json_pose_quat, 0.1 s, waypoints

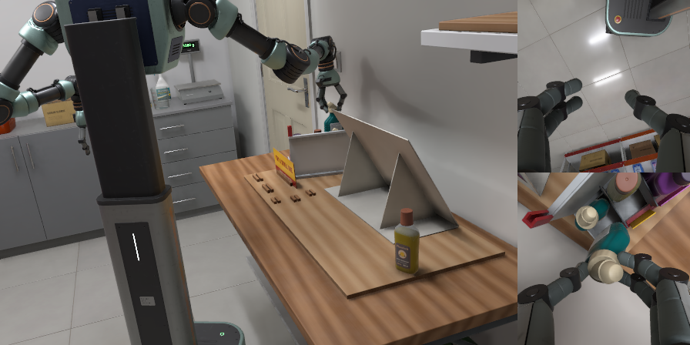R 483 -590 249, 2 -12 -99, 40 91 -10, 29, tips 0 -24 145, 12 23 147, -12 20 147. L 233 299 216, 0 0 -100, -100 0 0, 49, tips 0 34 146, 12 -33 147, -12 -33 147. Base. Camera -1365 -617 667, 93 17 -34, 15 -98 -10
{"right": {"position": [0.483, -0.590, 0.249], "rotation": [0.021, 0.205, 0.977, -0.055], "gripper": 0.029, "thumb": [0.000, -0.024, 0.145], "index": [0.012, 0.023, 0.147], "middle": [-0.012, 0.020, 0.147]}, "left": {"position": [0.233, 0.299, 0.216], "rotation": [0.002, -0.707, 0.707, 0.000], "gripper": 0.049, "thumb": [0.000, 0.034, 0.146], "index": [0.012, -0.033, 0.147], "middle": [-0.012, -0.033, 0.147]}, "base": [0.000, 0.000, 0.000]}

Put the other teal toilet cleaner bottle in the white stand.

{"right": {"position": [0.476, -0.593, 0.237], "rotation": [0.022, 0.206, 0.977, -0.057], "gripper": 0.014, "thumb": [0.000, -0.008, 0.140], "index": [0.012, 0.006, 0.141], "middle": [-0.012, 0.009, 0.143]}, "left": {"rotation": [0.002, -0.707, 0.707, 0.001], "gripper": 0.050}}
